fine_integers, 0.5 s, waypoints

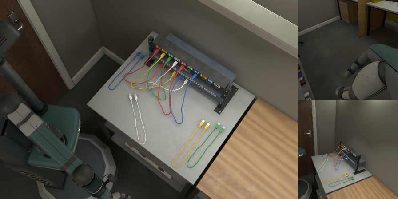R 484 -227 1146, 66 25 -71, 13 -97 -22, 12, tips 15 28 124, 15 66 126, 7 43 74. Base. Camera 602 -326 2480, -7 38 -92, 99 16 -1
48375,-22683,114603,-26940,-622,-10399,1173,1477,2821,12426,1505,6639,12601,663,4349,7427,0,0,0

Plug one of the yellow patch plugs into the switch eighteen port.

48439,-22522,114565,-26944,-619,-10393,1196,1471,2745,12426,1488,6664,12599,660,4343,7431,-36,7,1818
